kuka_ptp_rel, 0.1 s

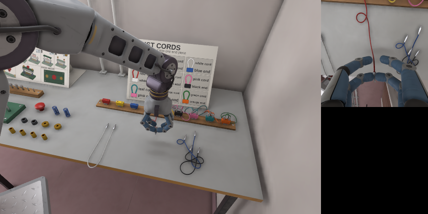R joints -15 25 101 -2 57 53, 827 134 103, -4 -5 -100, 81 -59 -1, 15, tips 19 -11 141, 18 20 144, -18 8 130, -18 -9 131. Torso joints 300. Camera 601 -259 622, 38 63 -67, 87 -49 3

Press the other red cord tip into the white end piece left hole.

PTP_REL {A1 -0.01, A2 -1.88, A3 1.54, A4 -0.06, A5 -2.17, A6 1.11}
GRIP(15.5)
